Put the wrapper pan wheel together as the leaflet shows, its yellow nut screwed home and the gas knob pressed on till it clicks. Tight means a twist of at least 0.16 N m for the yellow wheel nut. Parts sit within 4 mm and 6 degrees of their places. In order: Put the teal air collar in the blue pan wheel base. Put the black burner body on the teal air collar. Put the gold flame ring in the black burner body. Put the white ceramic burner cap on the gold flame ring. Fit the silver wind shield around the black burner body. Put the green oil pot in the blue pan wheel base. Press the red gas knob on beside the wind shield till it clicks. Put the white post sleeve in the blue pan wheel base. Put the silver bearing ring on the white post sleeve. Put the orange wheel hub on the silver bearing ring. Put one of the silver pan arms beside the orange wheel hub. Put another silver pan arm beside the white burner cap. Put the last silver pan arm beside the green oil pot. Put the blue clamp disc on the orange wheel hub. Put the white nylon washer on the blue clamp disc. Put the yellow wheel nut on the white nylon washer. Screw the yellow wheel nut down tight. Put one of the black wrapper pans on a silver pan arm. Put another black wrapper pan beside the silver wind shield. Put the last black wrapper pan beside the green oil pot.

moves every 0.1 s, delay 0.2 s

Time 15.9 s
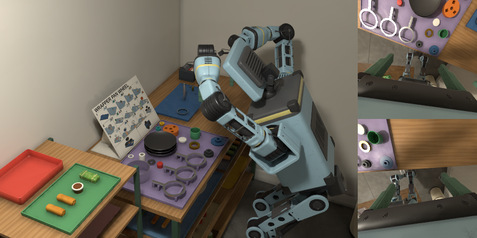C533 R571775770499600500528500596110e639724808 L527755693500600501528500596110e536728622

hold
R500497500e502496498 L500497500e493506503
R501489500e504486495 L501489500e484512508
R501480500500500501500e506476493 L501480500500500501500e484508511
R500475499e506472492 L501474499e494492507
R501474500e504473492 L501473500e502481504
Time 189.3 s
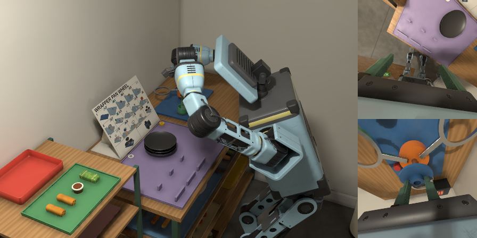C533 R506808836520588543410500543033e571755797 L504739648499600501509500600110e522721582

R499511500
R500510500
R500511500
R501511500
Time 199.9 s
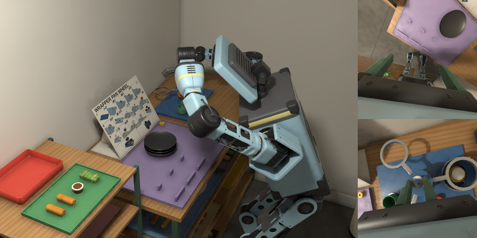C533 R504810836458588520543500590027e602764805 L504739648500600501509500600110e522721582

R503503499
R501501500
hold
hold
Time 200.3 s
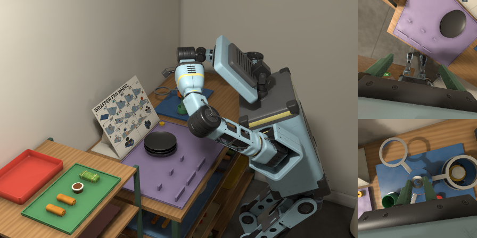C533 R505811835458588520543500590027e604764805 L504739648499600501509500600110e522721583

R501504500
R501509500
R501511500
R500511500
R500510500
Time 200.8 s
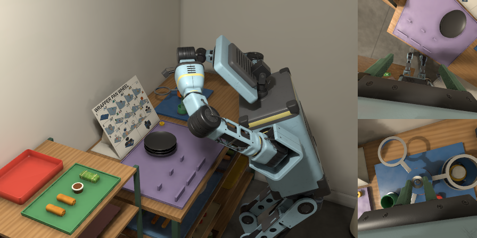C533 R506812835458588520543500590027e604764805 L504739648499600501509500600110e522721583

R500509500
hold
R500502500
hold
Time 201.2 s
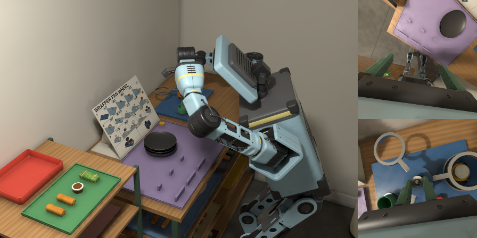C533 R506817835458588520543500590027e604765805 L504739648499600501509500600110e522721583

hold
R500500500500500500514
hold
hold
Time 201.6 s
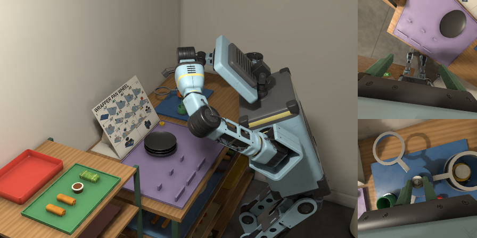C533 R506817835458588520543500590027e604765805 L504739648499600501509500600110e522721583

hold
R500498500
R500490500
R499481497
R492478482498500497500
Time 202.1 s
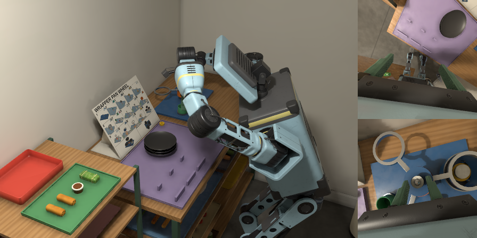C533 R506817835458588520543500590041e604765805 L504739648499600501509500600110e522721583

R484481466497500494500
R478488455497500492500e471488499
R476496452496500492503e467487497
R476502451496500492500e464487495
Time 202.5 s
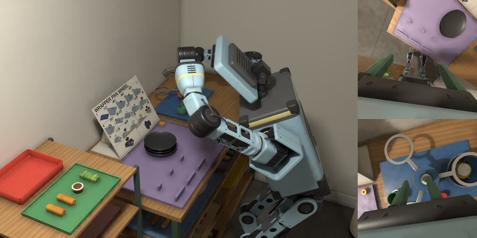C533 R503809828461591518543500590041e600763805 L505739648499600500509500600110e522721583

R478507451496500491500e462490493
R478513453496500491500e462492490
R479521455495500491500e461495488
R480526457495500492500e461498486
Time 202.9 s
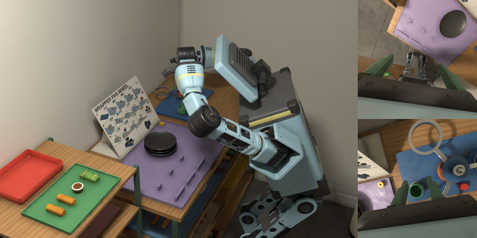C533 R492809807473595513543500590044e585758802 L504739648499600500509500600110e522721582

R481529458496500492500e462501484
R480528458496500492500
R480528458496500492503
R481529459496500493500
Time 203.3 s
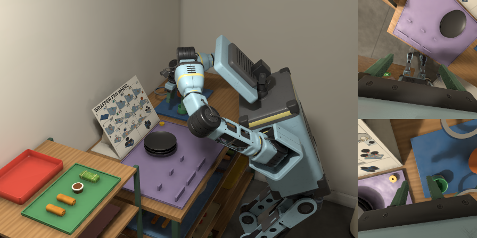C533 R485818790484598508543500590044e568757796 L504739648500600500509500600110e522721583

R483528463496500494500
R488525474497500495500
R493520486
R498511495
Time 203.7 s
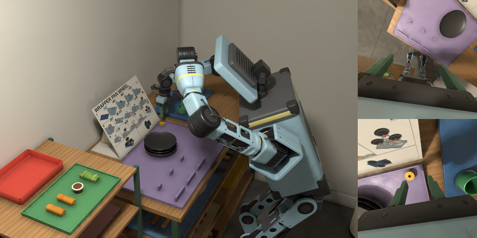C533 R477831771496600502543500590047e551761786 L504739648499600500509500600110e522721582

R500503499500500500500
R500500500
hold
R500501500
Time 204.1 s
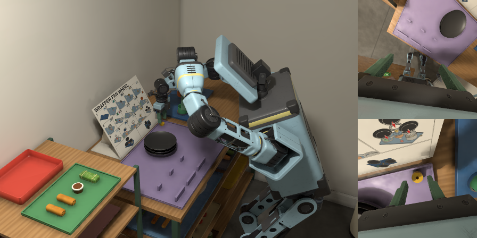C533 R474838766500600500544500590047e547764783 L504739648499600500509500600110e522721582

R499506501e498499498
R499513501
R499515501
R500515500
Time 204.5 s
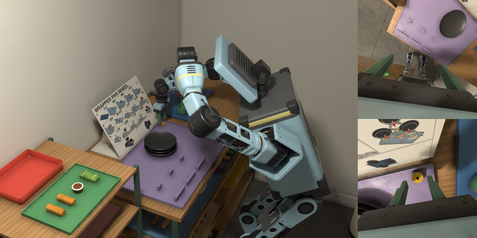C533 R474839766500600500543500590047e547764782 L504739648499600501509500600110e522721582

R500509500
hold
hold
R500500500500500500460
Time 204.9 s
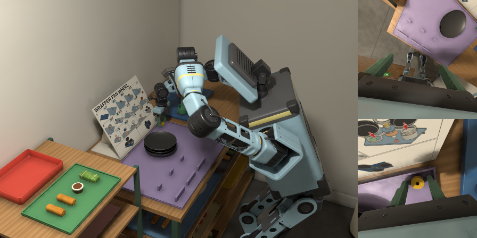C533 R474845766500600500543500590047e546767781 L504739648500600501509500600110e522721582

R500500500500500500460
R500500500500500500462
hold
hold
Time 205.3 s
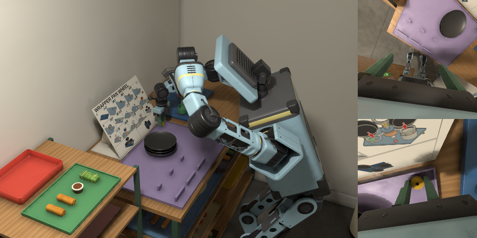C533 R474845766500600500543500590029e546767781 L504739648499600501509500600110e522721582

hold
R501491502
R503482506
R508477518
R515477531
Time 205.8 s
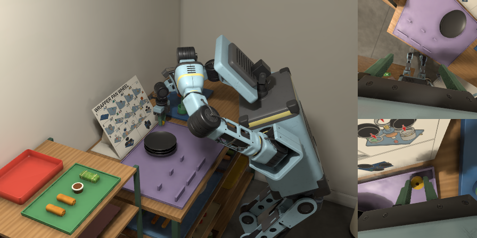C533 R474842766500600500543500590028e547766782 L504739648500600501509500600110e522721582

R519478540e525489519
R521480542e526490518
R521480543e525493516
R520480543e525495514
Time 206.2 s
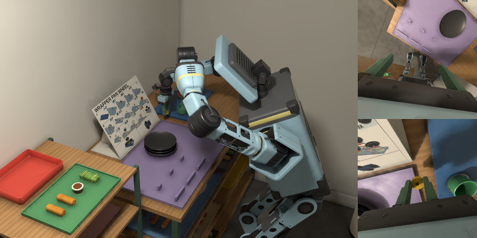C533 R481832781500600500543500590028e555762788 L504739648500600501509499600110e522721582

R521481544e522495512
R521481543e520494510
R520479543
R521481543
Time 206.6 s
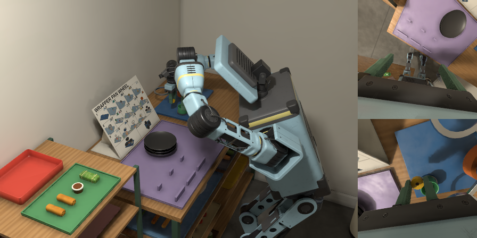C533 R490824800500600500544500590028e565759795 L504739648499600501509499600110e522721582

R520481543500500500500
R520480544
R520481543
R518483539
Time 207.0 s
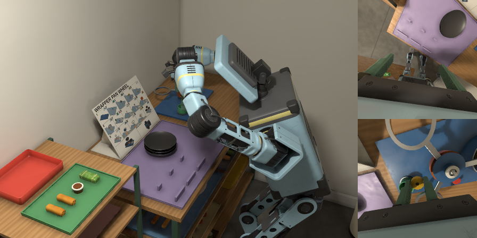C533 R498815819500600500543500590028e572758798 L504739648499600501509500600110e522721582

R514491530
R509499520
R505502510
hold
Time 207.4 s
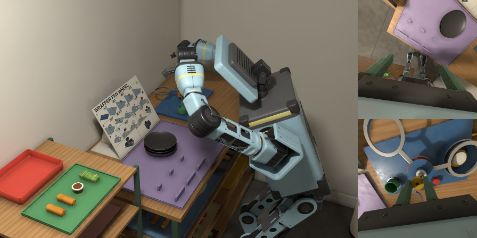C533 R505810834500600499544500590028e574757799 L504739648499600501509499600110e522721582

hold
hold
R499505499
R499509499
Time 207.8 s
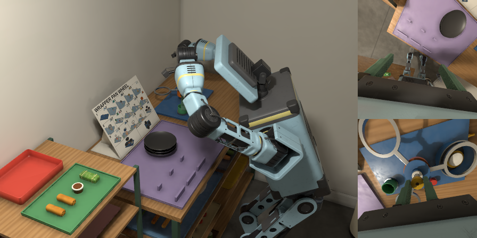C533 R506810835500600500544500590028e574757799 L504739648499600501509500600110e522721582

R500510500
R500508500
R500507500
R500507500
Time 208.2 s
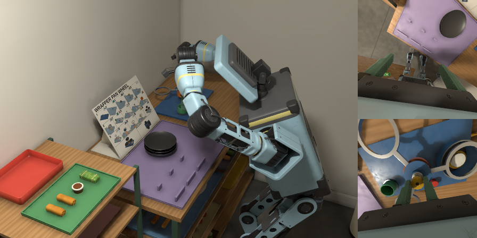C533 R506813835500600500544500590028e574758799 L504739648499600501509500600110e522721582

hold
hold
R500502500500522500500e501497500
R500502500500545500500
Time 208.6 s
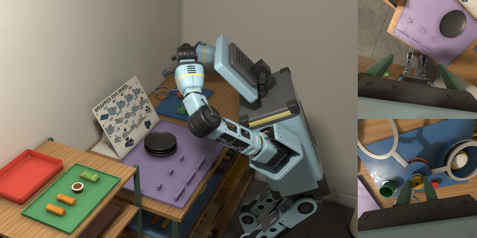C533 R506815835500600500544500590028e574759799 L504739648499600501509500600110e522721582

R500502500499554500500
R500502500499555500500
R500502500500555500500e499498501
R500502500500555500500
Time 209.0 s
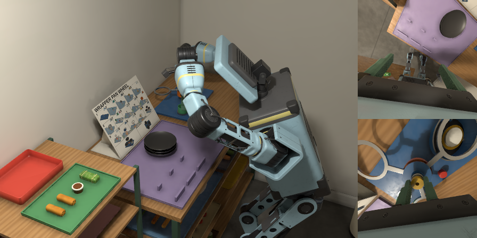C533 R506815835500600500588500547028e574759799 L504739648499600501509499600110e522721582

R500502500499555500500
R500502500499554500500
R500502500500554499500e501498499
R500502500500555499500
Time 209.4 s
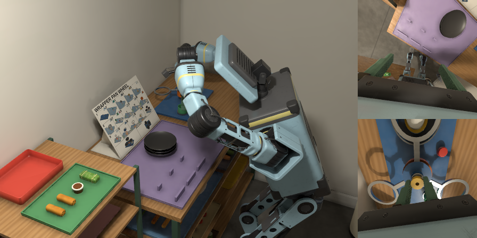C533 R506815835500600500595500468028e574758799 L504739648499600501509500600110e522721582

R500502500500555500500
R500502500499554500500
R500502500499555499500e498499499
R500502500500551499500
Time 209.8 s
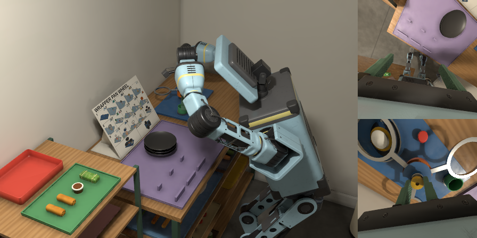C533 R506815835499600500542501409028e574758799 L504739648499600501509499600110e522721582

R500502500499532500500
R500502500499512500500
hold
hold
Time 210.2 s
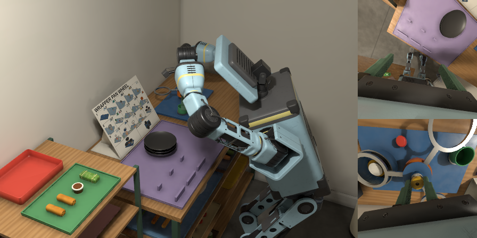C533 R506815835499600500485500401028e574758799 L504739648499600501509499600110e522721582

R500500500500500500500
hold
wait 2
R500500500500500500510
hold
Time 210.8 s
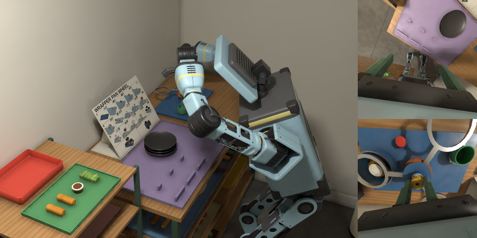C533 R506815835500600501484500401028e575758799 L504739648499600501509500600110e522721582

hold
hold
R500500500500499500500
R500501500500482500500
R500502500500462500500
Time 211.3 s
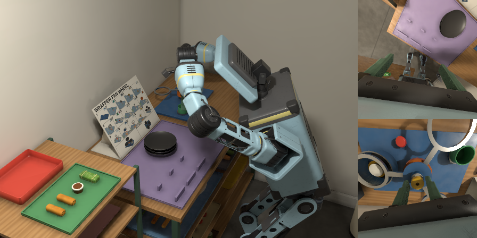C533 R506815835500600501484501401038e575758799 L504739648499600501509500600110e522721582

R500501500500451500500
R500500500500448500500
R501500500500448500500e500498500
R500500500500448500500
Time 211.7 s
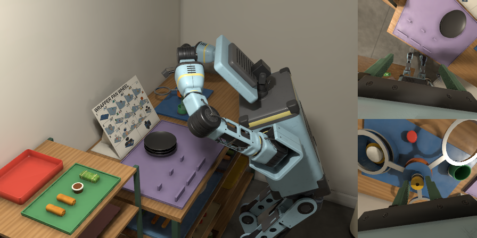C533 R506816835499600500530500405038e575759799 L504739648499600501509500600110e522721582

R499500500500448500500
R500501500500448500500
R501500500500448500500
R501500500500448500500e500498500
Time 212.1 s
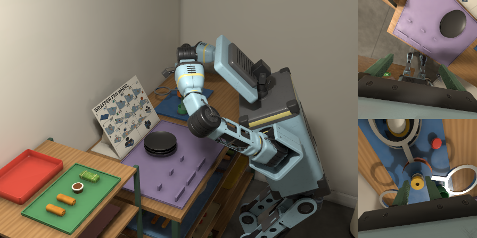C533 R506816835500600500584500446038e574759799 L504739648499600501509500600110e522721582

R500500500500448501500
R499499500500448501500
R500500500500448500500
R500500500500448500500
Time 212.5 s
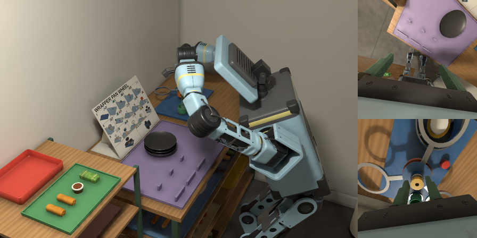C533 R506816835500600500595500531038e574759799 L504739648499600501509500600110e522721582

R500501500500448500500e500497499
R500500500501448500500
R499499500500448501500
R501501500500448500500
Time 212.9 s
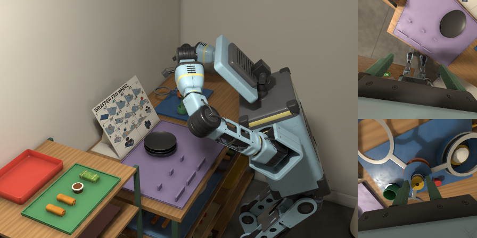C533 R506816835500600500546500589038e574759799 L504739648499600501509500600110e522721582

R501501500500448500500
R500500500500448500500
R500500501500448501500e501499500
R500500500500448501500
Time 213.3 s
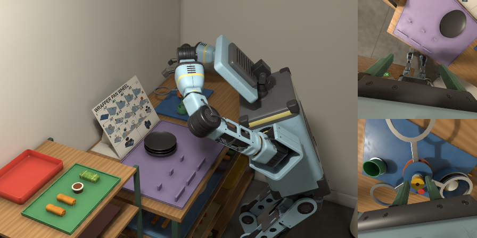C533 R506816835500600500469500595038e574760799 L504739648499600501509500600110e522721582

R500499500501448500500
R499500500501448500500
R499500500500448500500e500499499
R500500500500448500500
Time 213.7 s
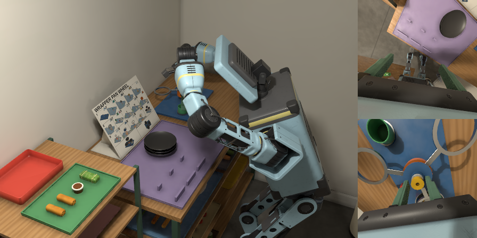C533 R506816835500600500416500554038e574760799 L504739648500600501509500600110e522721582

R500500500500448501500
R501500500500449501500
R500500500500465500500
R500500500500486500500
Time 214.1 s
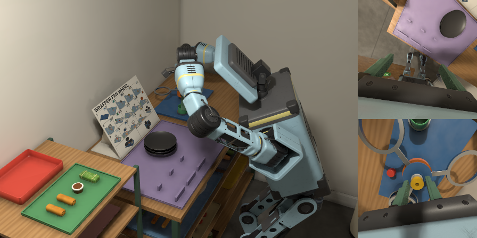C533 R506816835500600500405500469038e574760799 L504739648500600501509500600110e522721582

hold
R500500500
R500500500500500500462
hold
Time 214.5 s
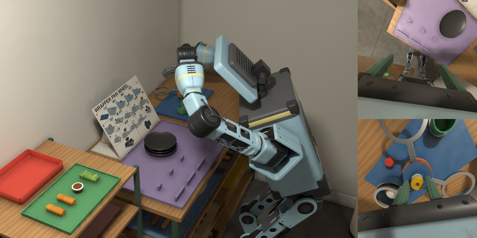C533 R506816835500600500419500441038e575761799 L504739648499600501509500600110e522721582

hold
hold
R500500500500502500500e499497500
R500500500500518500500e499496500
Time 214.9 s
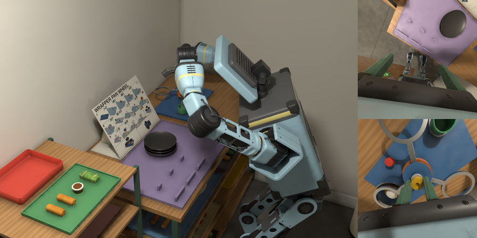C533 R506816835500600500419500441029e575761799 L504739648499600501509500600110e522721582

R500500500500538500500
R500500500500549499500
R500500500500552499500
R500500500500552500500
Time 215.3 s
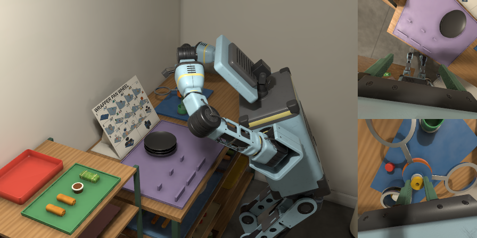C533 R506816835500600500406500466028e575760799 L504739648499600501509500600110e522721582

R500500500500552499500e499497499
R500500500499553499500
R500500500499553500500
R500500500499552499500
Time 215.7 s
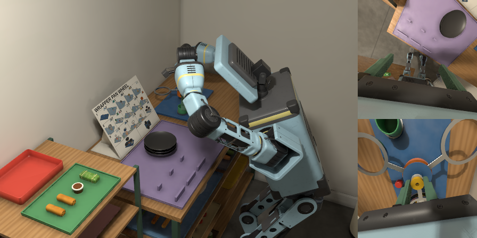C533 R506816835500600500409500542028e574760799 L504739648499600501509500600110e522721582

R500501500499552499500e497498499
R500501500500552499500
R500501500499552499500
R500501500499552500500
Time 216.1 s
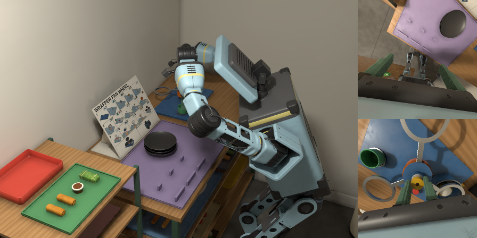C533 R506816835500600500467500594028e574759799 L504739648499600501509500600110e522721582

R500501500499552500500e500498500
R500501500499552500500
R500501500499552500500
R500501500499553500500
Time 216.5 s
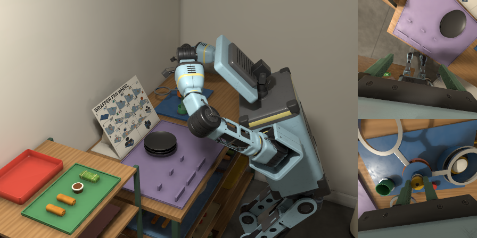C533 R506816835500600500543500590028e574759799 L504739648499600501509500600110e522721582

R500501500499552500500
R500501500499552500500e499498500
R500501500499552500500
R500501500500552500500
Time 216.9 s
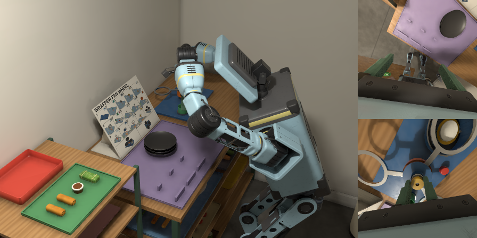C533 R506816835500600500594500533028e574759799 L504739648499600501509500600110e522721582

R500501500500552500500
R500501500499552500500e500499500
R500501500500552500500
R500501500500552500500
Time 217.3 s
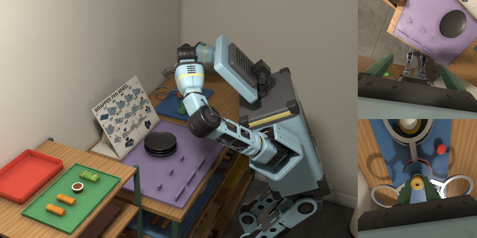C533 R506816835500600500590500457028e574759799 L504739648499600501509499600110e522721582

R500501500500553500500e501497500
R500501500500553499500
R500501500499551499500
R500501500500534500500
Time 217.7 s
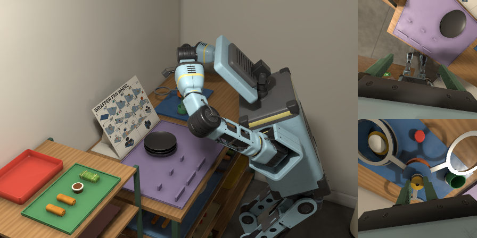C533 R506816835500600500533500406028e574758799 L504739648499600501509500600110e522721583

R500501500500514500500
hold
hold
R500501500499499500510
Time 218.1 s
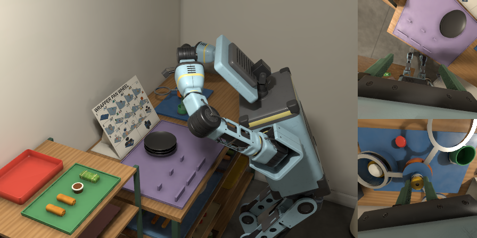C533 R506816835500600500483500401028e574758799 L504739648499600501509500600110e522721582

hold
hold
R500499500500500500500
R500499500500499500500
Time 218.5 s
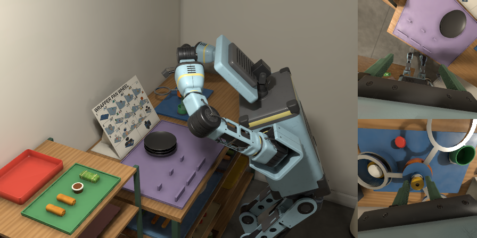C533 R506816835500600500483500401038e574758799 L504739648500600501509500600110e522721582

R500500500500482500500
R500500500500461500500
R500500500500451500500
R500500500500449501500e502497500
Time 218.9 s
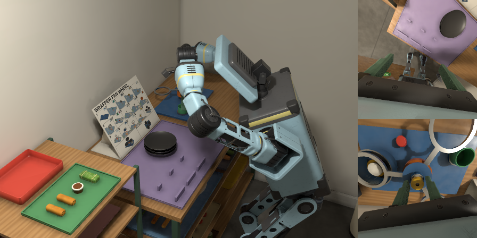C533 R506816835500600500494500400038e574759799 L504739648499600501509500600110e522721582

R500500500500448501500
R500499500500448500500
R500501500500448500500
R500501500500448501500
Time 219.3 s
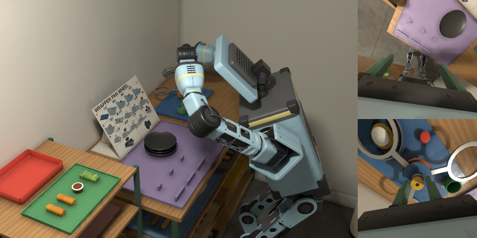C533 R506816835500600500564500424038e574758799 L504739648500600501509500600110e522721582

R501500500500448501500
R501500500501448500500e499498501
R499500500501448500500
R499499500500448500500
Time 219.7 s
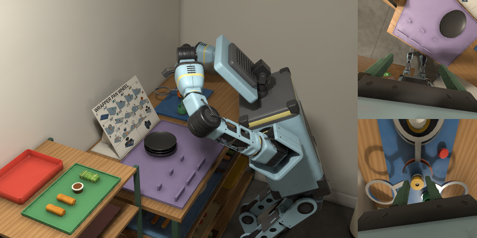C533 R506816835500600500598500482038e575760799 L504739648500600501509500600110e522721582

R500500500500448500500
R500500500500448500500e499500500
R500500500500448500500
R500500500500448501500
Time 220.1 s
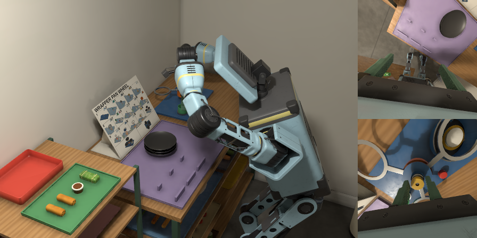C533 R506816835500600500576500564038e574760799 L504739648500600501509499600110e522721582

R500501500500448501500e502498500
R500500500500448500500
R499499500500448500500
R501501500500448500500
